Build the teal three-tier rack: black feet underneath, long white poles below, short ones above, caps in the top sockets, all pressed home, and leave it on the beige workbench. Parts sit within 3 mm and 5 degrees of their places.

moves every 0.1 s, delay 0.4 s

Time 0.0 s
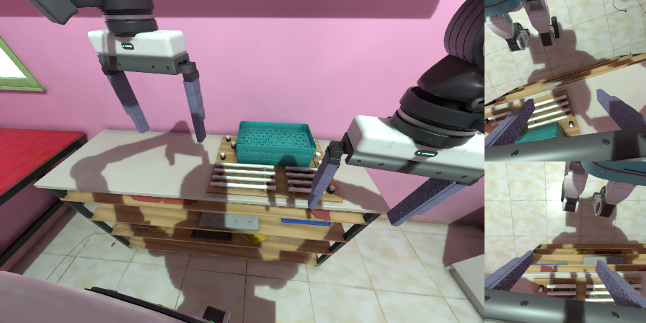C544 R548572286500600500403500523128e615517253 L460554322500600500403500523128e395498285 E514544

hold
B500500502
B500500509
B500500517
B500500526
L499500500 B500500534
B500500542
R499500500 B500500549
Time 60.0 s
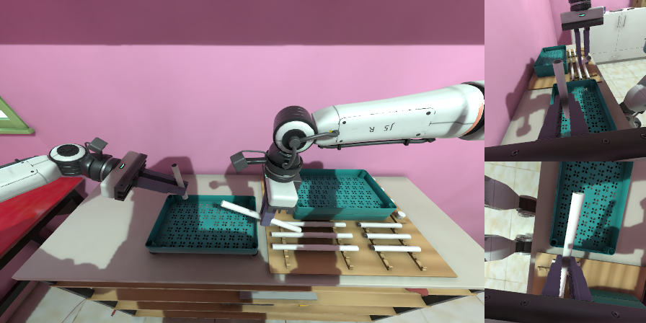C540 R508600308485599500501500600013e589521290 L455588326590542505505500400013e367551252 E500540

R452488520501500518500 L470460513500497500500
R452489520501500518500e486518508 L470460513500497500500
R452491519501500518500e484521508 L471461513500497500500
R452491520500500519500e481525508 L472463512500497500500
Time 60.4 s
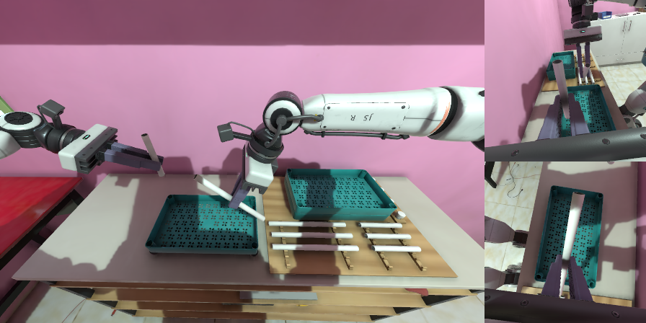C540 R487593317459591500501500600013e585527294 L441569332590542509510500401013e367545252 E500540

R452492520500500519500 L478471510
R452492520501500518500 L484479507500499500500
R452491520501501518500 L492489504
R453492519501501518500 L498497501
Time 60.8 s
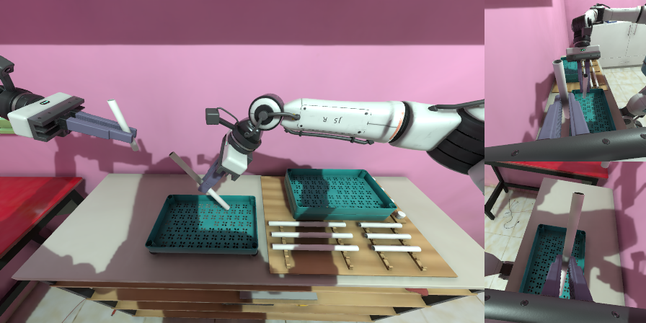C540 R465588325436577500500500600013e577537297 L427552338590542513515500401013e369540256 E500540

R458497517501500516500
R466504514501500513500
R480512508500501508500
R492518503 L500500500
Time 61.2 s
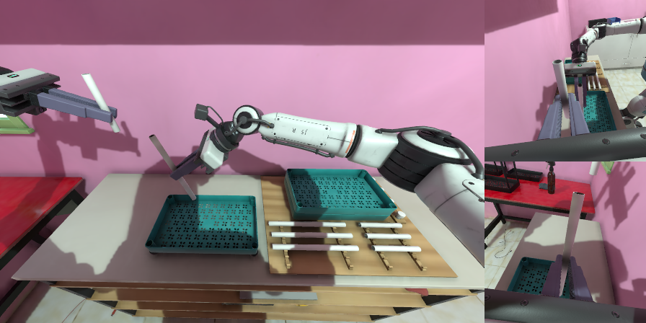C540 R444584335417556500501500600013e564550299 L421544340589542514516500401013e370538259 E500540

R498513501
hold
hold
hold
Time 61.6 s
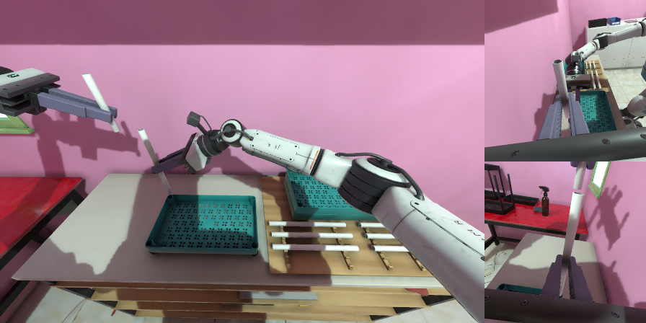C540 R432587340410543501501500600013e555561297 L421544340590542514516500401013e370538259 E500540

R500502499
R500503498
R501504498
R501504500
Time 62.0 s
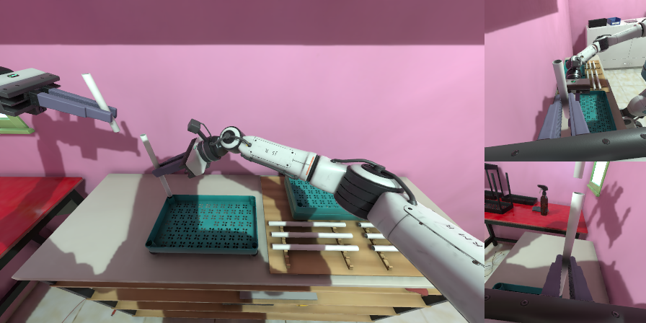C540 R431589340410543501501500600013e555561297 L421544340590542514516500401013e370538259 E500540

R500504500
R499504500
R500507500
R500509499500499499500
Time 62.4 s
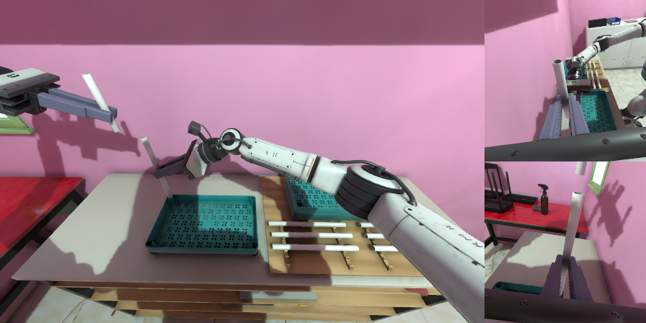C540 R432590339410543501501500600013e555562297 L421544340590542514516500401013e370538259 E500540

R501512499500499498500
R501514499
R501517499499500497500
R501519499499500496500
hold
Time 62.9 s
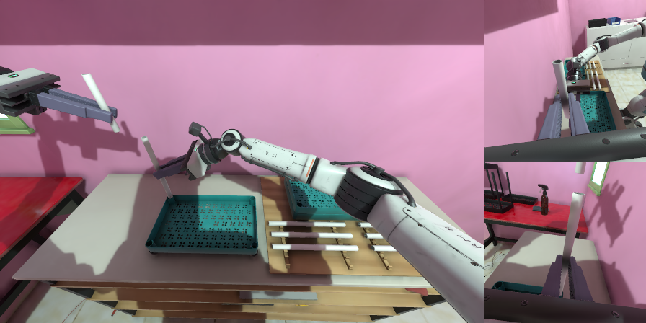C540 R432591339409542501501500600013e555562297 L421544340589542514516500401013e370538260 E500540

hold
hold
R502514500499499497500
R501508500499499498500
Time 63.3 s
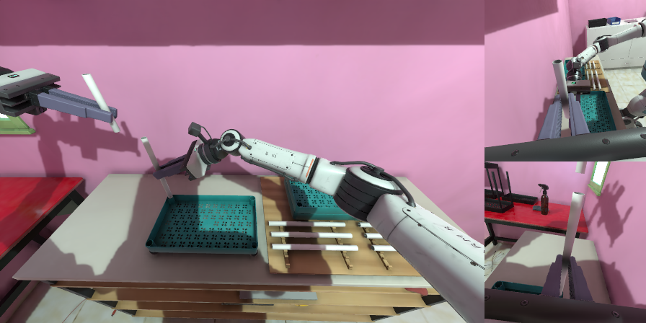C540 R431591340410543501501499600013e555562298 L421544340589542515516500401013e370538260 E500540

R501503500500500499500
R501498499
R500495500
R499494500500500500500
hold
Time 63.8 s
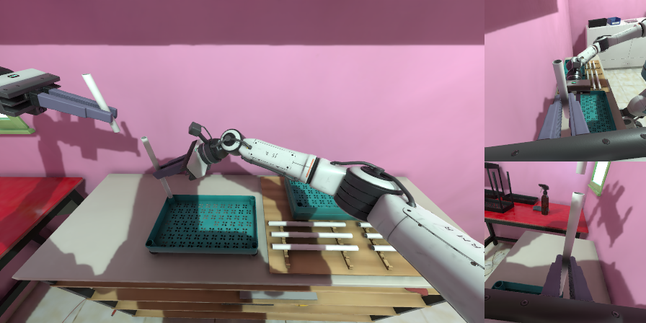C540 R432590339409542501501499600013e556562297 L421544340589542514516500401013e370538259 E500540

R500499500
hold
hold
R499502500
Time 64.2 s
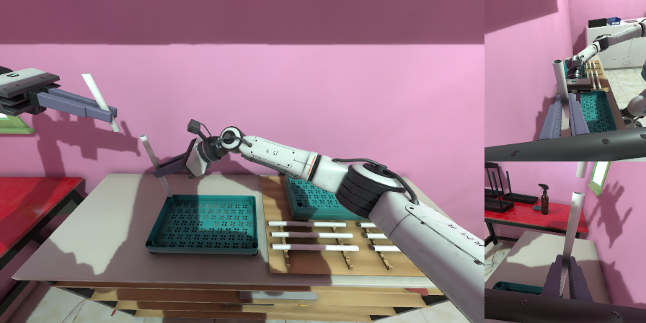C540 R432589339410543501501499600013e556561297 L421544340590542514516500401013e370538259 E500540

R498504501
R499505501
R500505500
R500505500
R500504500
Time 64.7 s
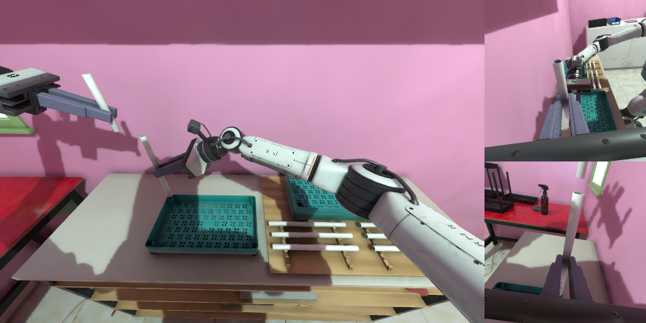C540 R431590339410543501501499600013e555561297 L421544340590542514516500401013e370538259 E500540

R501505500499500499500
R501507500
R501508500500500498500
R502510499500499497500
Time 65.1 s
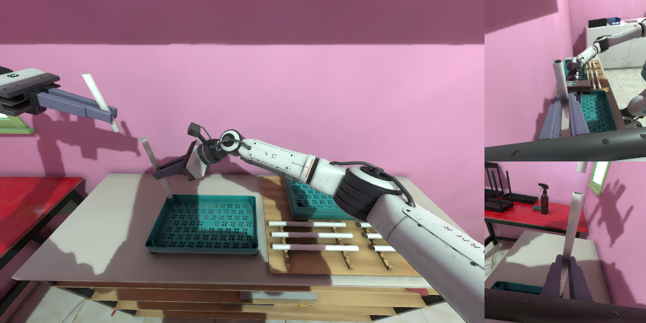C540 R431591339410543501501499600013e555563297 L421544340590542514516500401013e370538259 E500540

R502513499499499497500
R502515499499500496500
R502515499
hold
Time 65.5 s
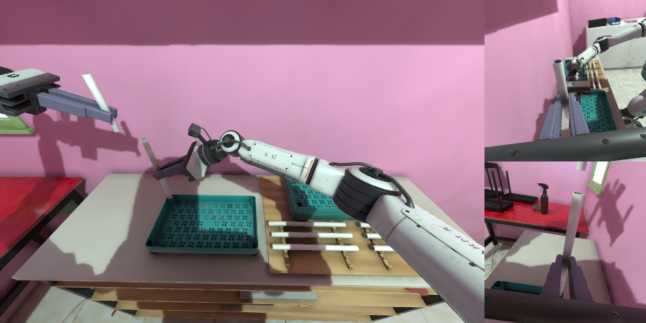C540 R431592339410543501501499600013e555563297 L421544340589542514516500401013e370538260 E500540

hold
R502512500499499497500
R501509500499500498500
R501506500500500498500
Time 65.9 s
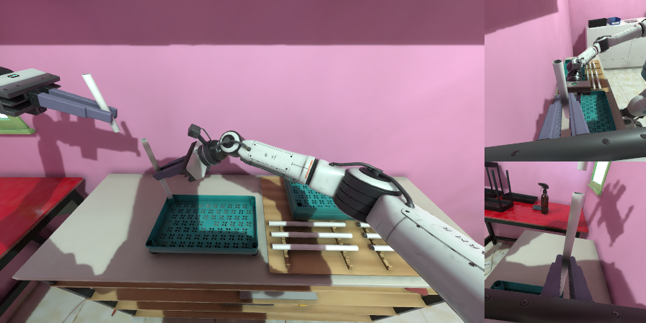C540 R431592339409542501501499600013e555563297 L421544340589542514516500401013e370538260 E500540

R500503500500500499500
R500501500
R500501500500500500523
R500500500
hold
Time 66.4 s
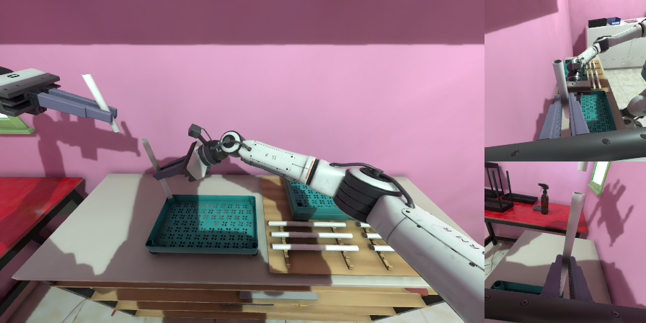C540 R431591339409542501501499600013e555563297 L421544340589542514516500401013e370538259 E500540

hold
hold
hold
R512495499 L511499499500503500500
R526491499500500498488 L523498497500507500500
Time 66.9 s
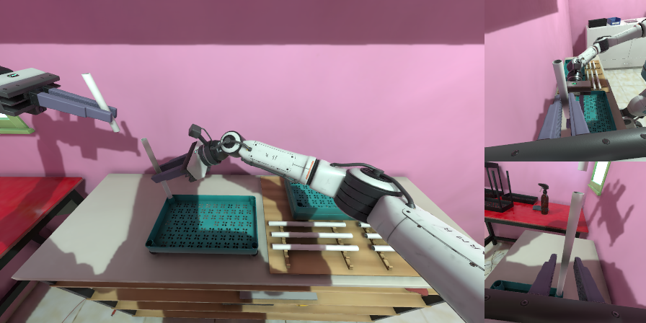C540 R431592339409542501501499600036e555563297 L421544340590542514516500401013e370538259 E500540

R538495497500500493500 L533499496499510500500
R542501493500500487500 L534501496499511499500
R542508492500500483500 L523508498500508499500
R540511491499499482500e519468501 L510514499
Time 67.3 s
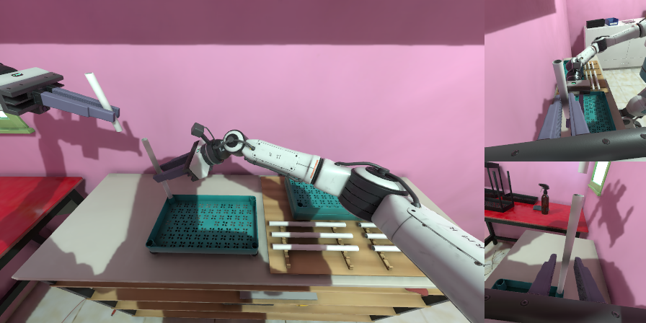C540 R437590339410543502501499600036e561562297 L426543339590542510511500401013e372538262 E500540

R539512491499499481500 L503510499
R540512491499500481500 L500503500500500500500
R541512491499500481500
R541512491499500481500
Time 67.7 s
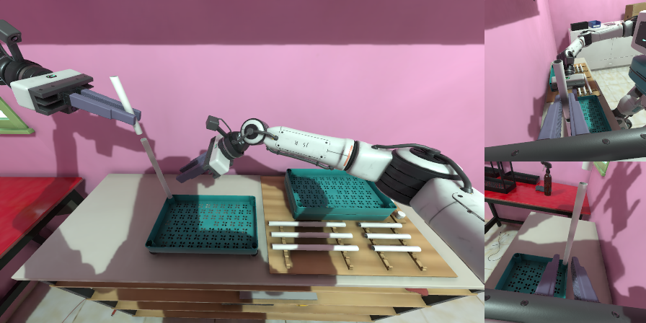C540 R455592335422563502501498600024e574549298 L436547338591542499499499400013e375540267 E500540

R540511491500500481500
R540511491500500480500
R541510491499500480500
R540510491499500481500
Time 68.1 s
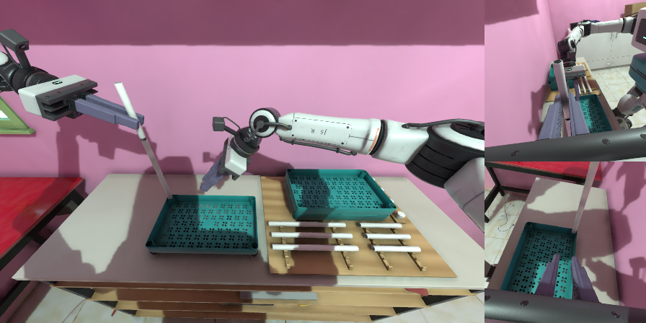C540 R473598332443582501501499600024e579538297 L437548338591542499499499400013e375540267 E500540

R541510491499500481500
R541509491499500481500e498483497
R541509491499500481500e495484498
R541508491499500481500
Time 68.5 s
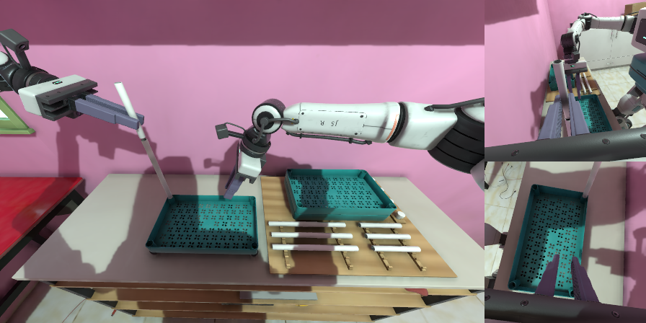C540 R492602328469595501501499600024e580530296 L437548338591542499499499400013e375540267 E500540

R541508491500499481500
R541508491500500481500
R541507491499500481500
R541507491499500481500
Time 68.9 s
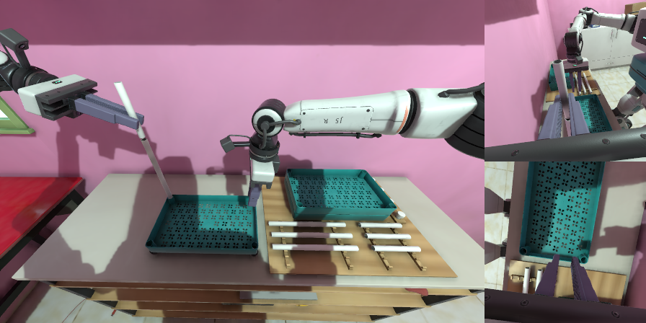C540 R510606324497600500501500600024e579524295 L437548338591542499499499400013e375540267 E500540

R539510491500500481500
R535513493500500483500
R522519495499500489500e491504503
R509522497
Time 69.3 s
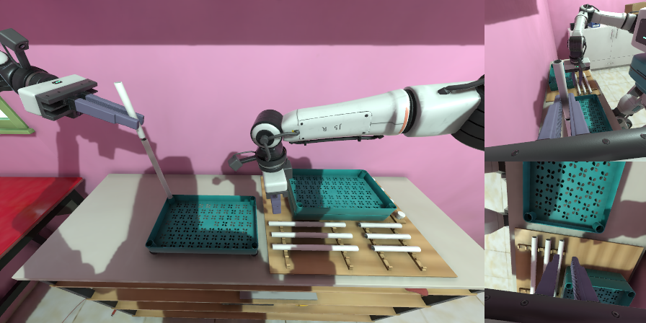C540 R528609320526597500501500600024e578521294 L437548338591542499499499400013e375540267 E500540

R502514499500500499500
hold
hold
hold
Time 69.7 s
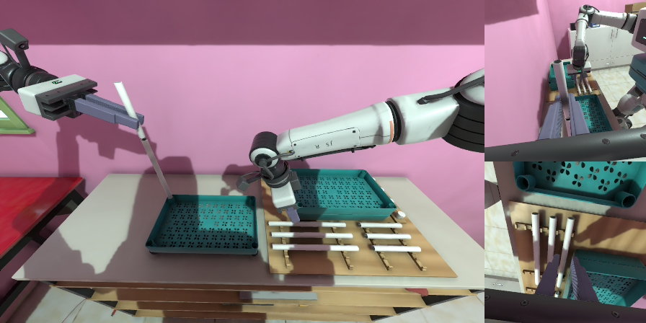C540 R539617318542591499501500600024e574523296 L437548338591542499499499400013e375540267 E500540

R500507500 L501503500
R500514500 L501505500
R500518500 L501505500
R499517500500501500500 L500504500
R499516500 L499505500
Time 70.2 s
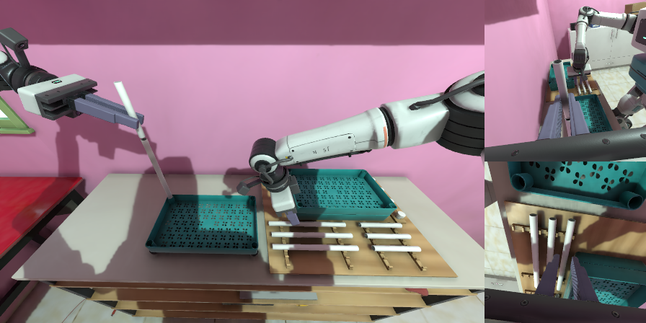C540 R539618318542591500501500600024e574524296 L437548338591542499499499400013e375540267 E500540

R500514500500500500476 L499506501500500501500
R501508500 L499509501499500502500
L499512501
L499514502498500502500
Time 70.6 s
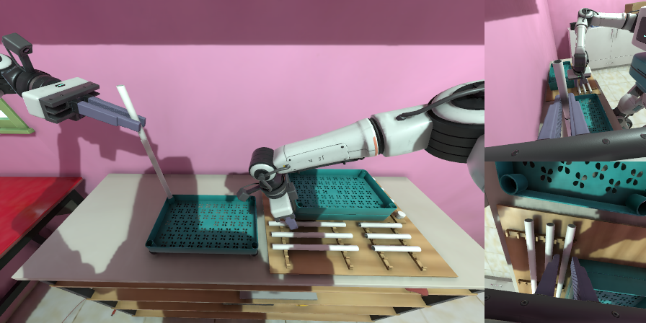C540 R539626318542591499501500600024e572529297 L437549338591541499499499400013e375541266 E500540

R499500501 L499513502
L499515501498500503500
L499516501
L499515501498500503500
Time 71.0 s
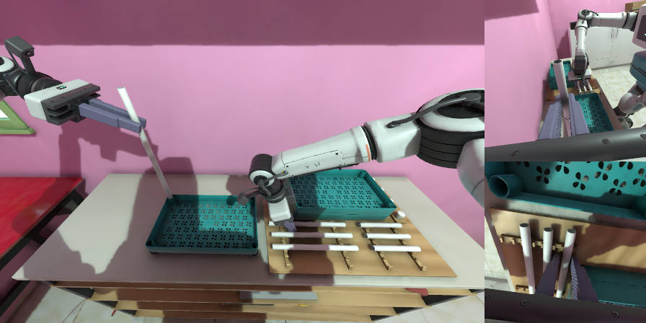C540 R539629318542591499501500600014e572530298 L437551339591542499499500400013e375541267 E500540

L499518500498500504500e499499500
L499520500e499500499
L499519500498500504500e499502500
Le501501501
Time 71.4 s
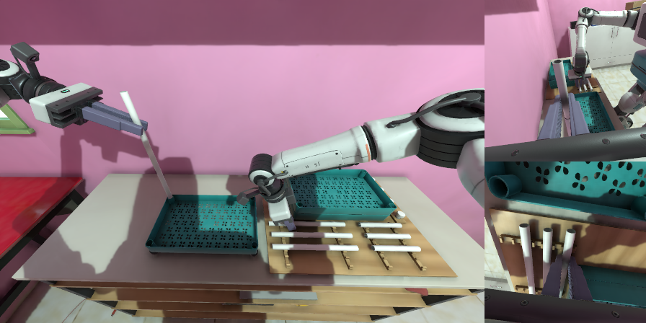C540 R539629318542591499501500600013e572530298 L437553339591542499499500400013e375542267 E500540

L498519501
hold
hold
hold
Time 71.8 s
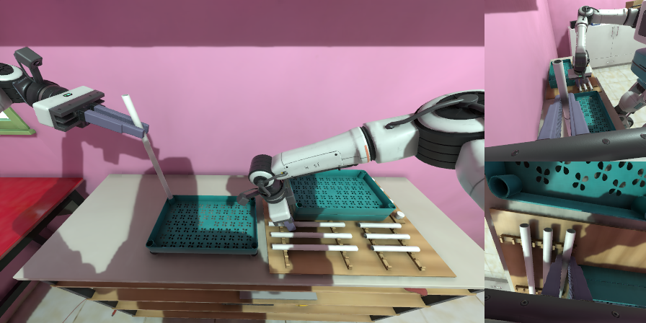C540 R539629318542591500501500600013e571530298 L437554339591542499499500400013e374542267 E500540

hold
R500501502
R499501502
R499501502
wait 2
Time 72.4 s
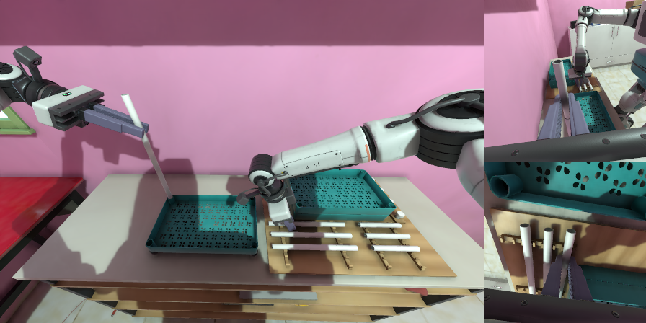C540 R539629318542591500501500600013e572530298 L437554339591542499499500400013e374542267 E500540

R499488501 L499515501498500503500
R496475501500500501500 L499510500498500502500
R487467499499500506500 L500505500499500501500
R476465496499499511500 L500499499500500500500
R468467495499499515500 L499489496
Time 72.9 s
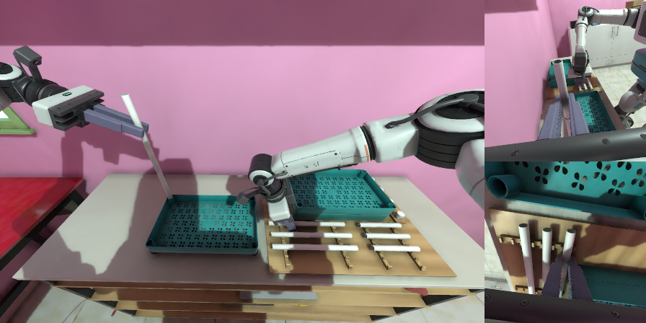C540 R538628318542591499501500600013e572529298 L437554339591542499499500400013e374542267 E500540

R464470494498499517500 L496479490500501500500
R462472494498498517500 L490482474500504500500
R461472493499498517500 L484490458500506500500
R461472493499499518500e509494495 L479495450500507500500
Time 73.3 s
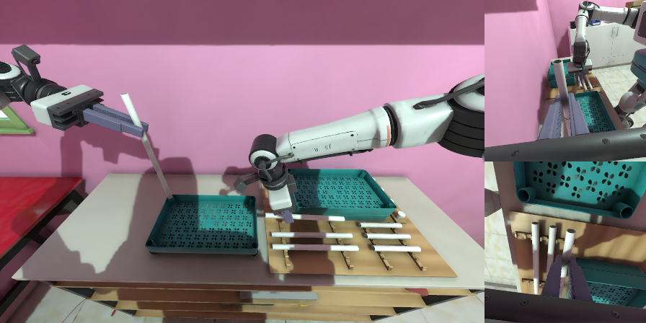C540 R531614317531595500500500600013e577522294 L437553338591542499499500400013e374541266 E500540

R462471494498499518500 L479496448500507500500
R463471494498498518500 L480496450499507500500e487497465
R462471494499498518500 L481497453499507500500
R461472494499498518500 L484498462499506500500
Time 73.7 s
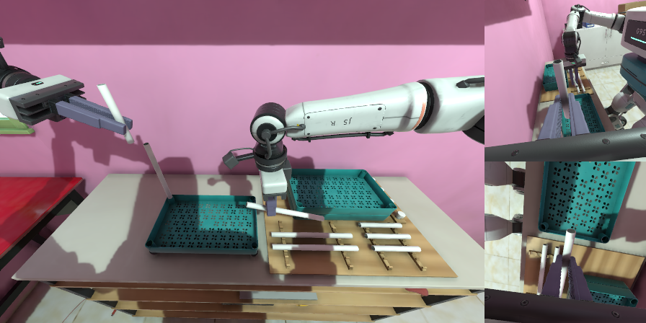C540 R514601314505600498497502600013e582519292 L431546325590542494494500400013e368541255 E500540

R461474493498499518500 L489498473499504500500
R460477493498499518500 L494499486500503499500
R458480493499498518500
R456483493499498518500
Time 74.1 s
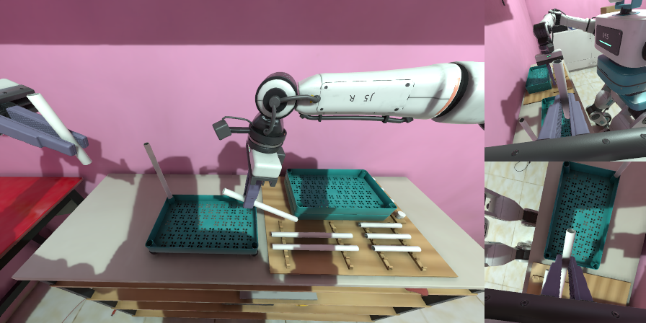C540 R497587311478597496494503600013e584519292 L423544304590542486485500401013e363540241 E500540

R456485493499499518500e494511505
R455488492499499518500e491513506
R454491491499498518500e489518507
R453493492498498518500
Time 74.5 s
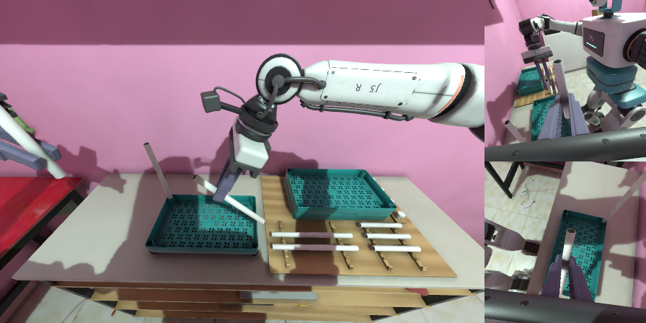C540 R479577308453588492490503599013e583523294 L421544299589541483481500402013e362540239 E500540

R453493492498499518500 L500500500
R453493491499499518500
R455494491499499518500
R459499493499499516500
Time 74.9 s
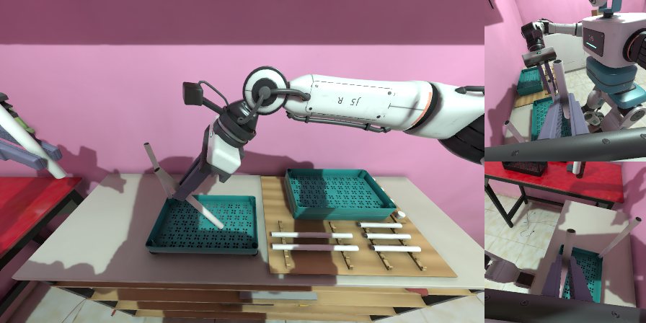C540 R459572304431572489487502599013e577531297 L421544299589542483481500402013e363540239 E500540

R466504494500499513500
R480512497500500508500
R493518499500500503500
R499514499500500501500
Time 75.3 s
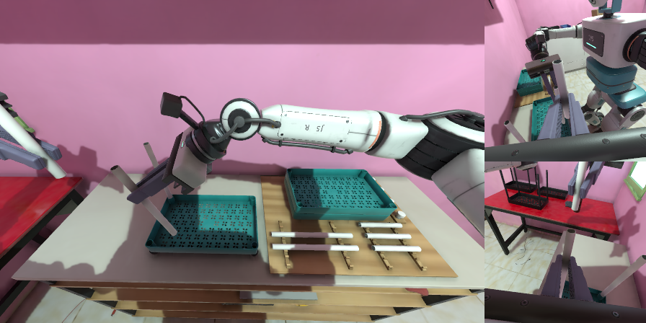C540 R438569300415551486484501599013e568542299 L421544299589542483481500402013e363540239 E500540

hold
hold
hold
hold
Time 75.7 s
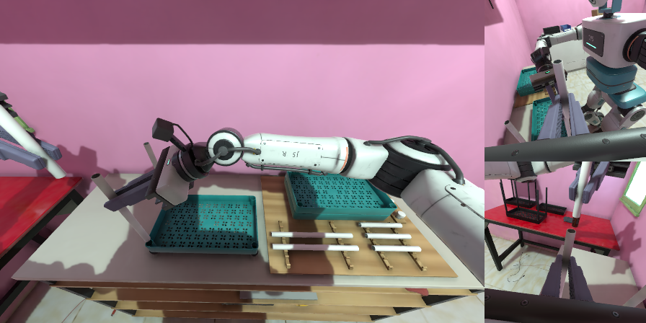C540 R431575299410542485484500599013e565550299 L421544299589542483481500402013e362540239 E500540

hold
R501500499
hold
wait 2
R500501500
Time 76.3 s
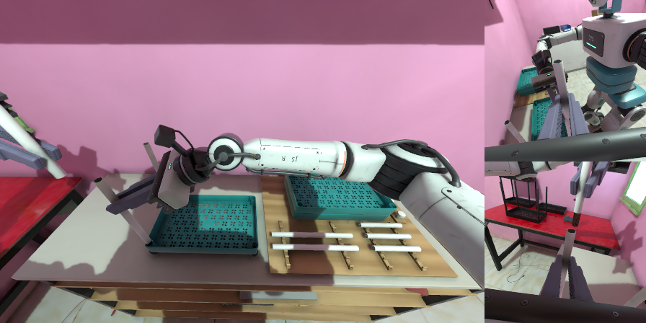C540 R431575299411542485484500599013e566550299 L421544299589541483481500402013e363540239 E500540

R500503499
R500505499
R500505500
R500504500
R500503500
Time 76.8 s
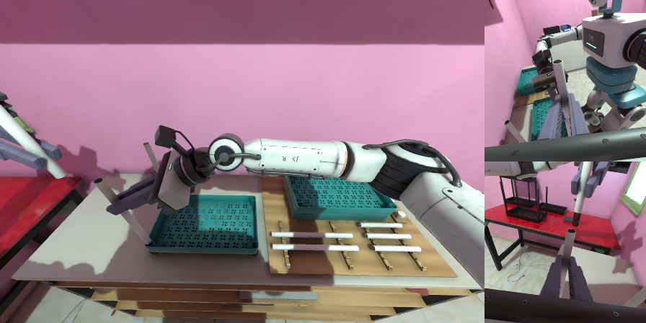C540 R431576298411542485484500599013e566550299 L421544299589541483481500402013e362540239 E500540

R500505500
R501507500500500499500
R501507500500500498500
R501510499500499497500
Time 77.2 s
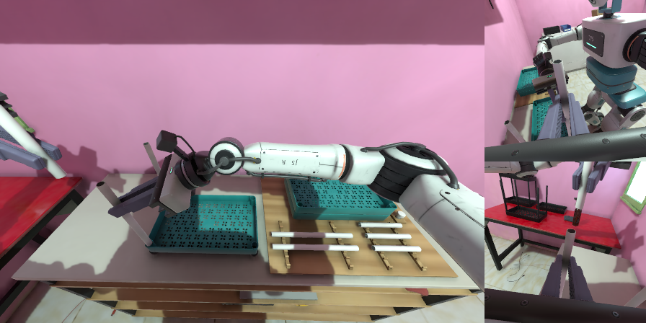C540 R431578298410542486484500599013e566551299 L421544299589541483481500402013e362540239 E500540

R501512499500499496500
R502514499
hold
hold
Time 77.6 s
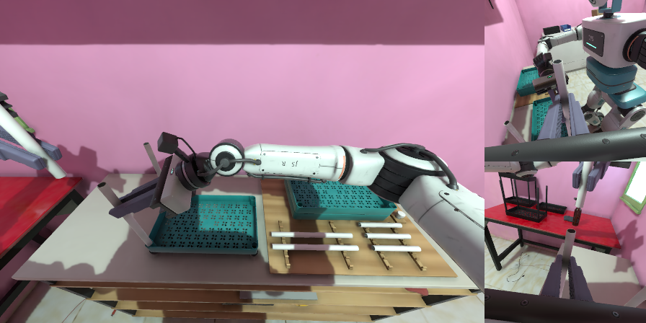C540 R431578298410542485484500599013e566552299 L421544299589542483481500402013e362540239 E500540

hold
R501511500
R501508500500500497500
R501505500500500498500
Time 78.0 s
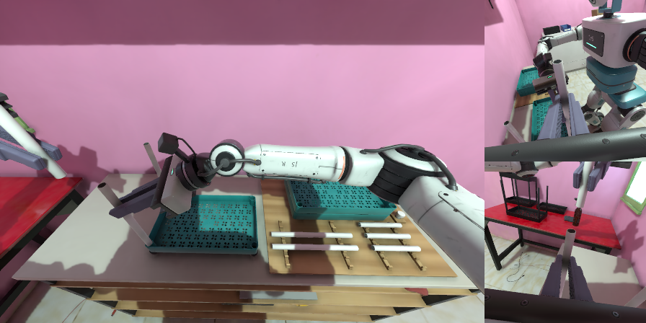C540 R431578298410542485484499599013e566552299 L421544299589542483481500402013e362540239 E500540

R500503500500500499500
R500501500500500500500
R500500500500500500523 L500500500
hold
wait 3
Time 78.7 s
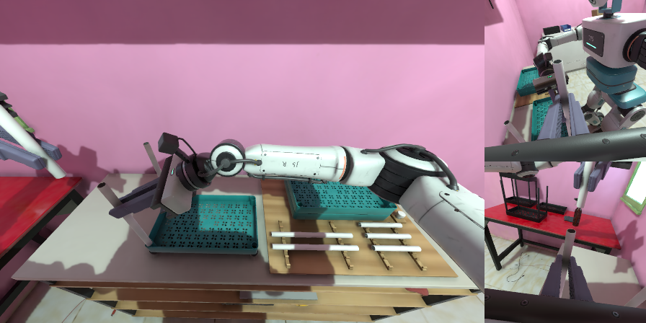C540 R431578298410542486484499599013e566552299 L421544299589541483481500402013e363540239 E500540

hold
hold
hold
R511495502 L511499499
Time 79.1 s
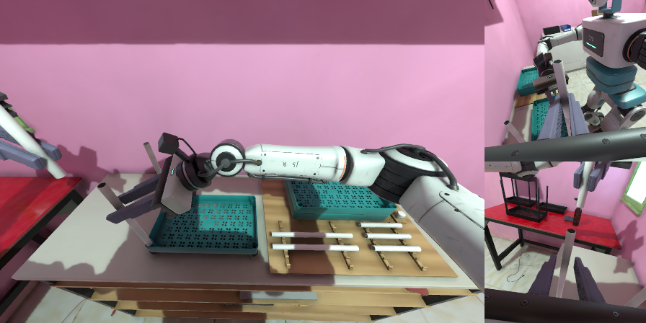C540 R431578298410542485484499599036e566552299 L421544298589541483481500402013e362540239 E500540

R524492503500500499488 L523498499
R536496504501500494500 L533497499
R543504502501501489500e531477495 L535500498500499500500
R544510501501501485500e527471495 L523508498
R542515500501501483500 L510514499
R541518500501501482500 L503511500500500500500
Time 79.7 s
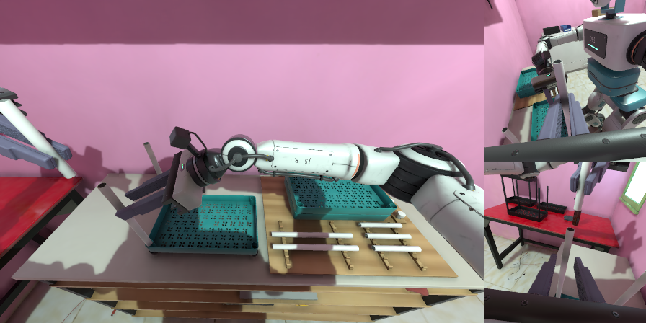C540 R441576299412545486484499599036e574549298 L430543298589542483481500402013e362540239 E500540

R542517500501501482500
R543516500501501482500
R543516499501502482500
R543516499501502482500
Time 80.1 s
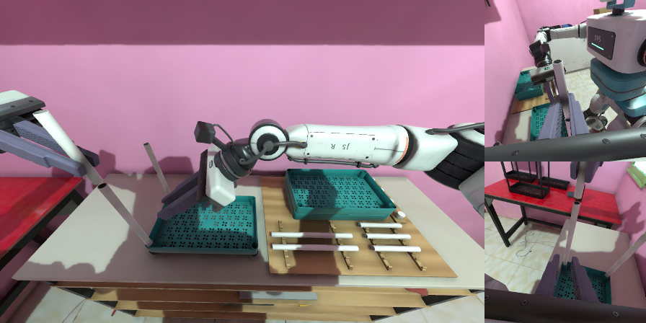C540 R460582300425565489486501599024e585538295 L436548298589542484482500402013e362541238 E500540

R543515500501501482500
R543515500501501482500e504481494
R543515500501501482500
R543515499501501482500
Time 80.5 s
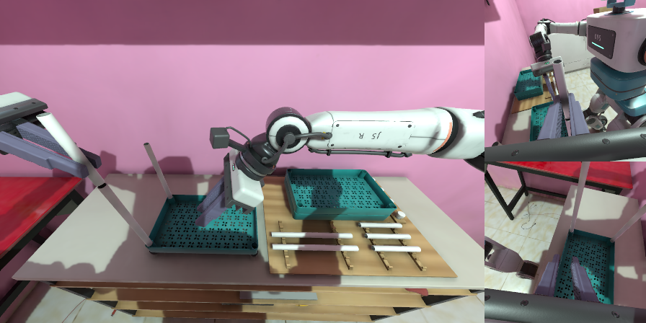C540 R479589300444583492490502599024e591530292 L436548298589542483482500402013e362541238 E500540

R544514500501502482500
R544513500501502482500
R544514499501501481500
R543514500501501481500e497489498
